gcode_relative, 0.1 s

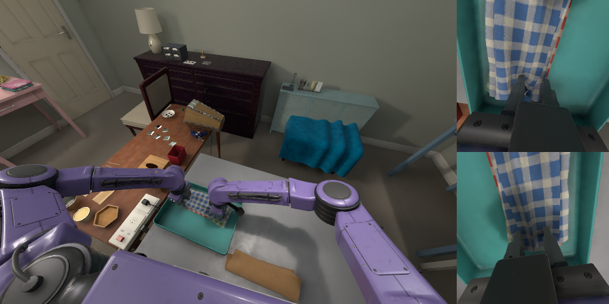R 364 107 31, 0 0 -100, 99 -12 0, 34. L 376 292 28, -1 0 -100, -99 13 1, 28. Base. Camera 126 19 729, 64 15 -75, 23 -97 0

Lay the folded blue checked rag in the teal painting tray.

T1 G91 G1 X0.0 Y0.1 Z4.2
T2 G91 G1 X0.0 Y0.0 Z3.7
